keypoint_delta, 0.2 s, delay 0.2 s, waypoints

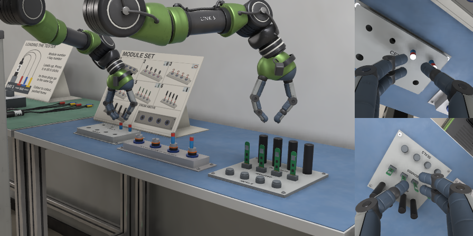R 227 220 1158, -7 100 -6, -100 -7 3, 15, tips 0 -16 145, 12 16 147, -12 16 147. L -184 316 1622, 0 100 0, 96 0 -30, 20, tips 0 19 146, 12 -18 147, -12 -18 147. Base. Camera 388, 0 20 98, 100 -2 0

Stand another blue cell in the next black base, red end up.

R500500499505501501496500501t500501499i500500500m500499499 L498506503504500499496499502t500500500i500500500m500500500 B500500500
